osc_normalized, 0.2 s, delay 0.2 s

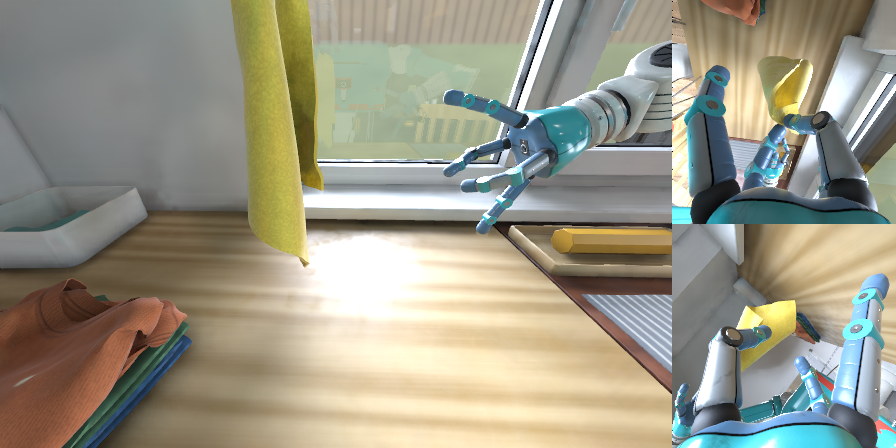R 467 -162 173, 2 88 -47, -100 3 1, 41, tips 0 -27 123, 91 0 113, 0 27 123, -96 0 108. L 462 57 375, 0 1 -100, 59 81 1, 1, tips 0 8 120, 75 0 122, 0 -6 119, -75 0 121. Base. Head 0 30. Camera 168 0 275, 87 0 -50, 0 -100 0

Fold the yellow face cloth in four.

[0.000, 0.000, 0.000, 0.000, 0.000, 0.000, 0.34, 0.000, 0.000, 0.000, 0.000, 0.000, 0.000, 0.000, 0.000, 0.000, 0.000, 0.000, 0.000, 0.000, 0.000, 0.000, 0.000, 0.000, 0.000, 1.00, 0.000, 0.000, 0.000, 0.000, 0.000, 0.000, 0.000, 0.000, 0.000, 0.000, 0.000, 0.000, 0.000, 0.000, 0.000, 0.000, 0.000]
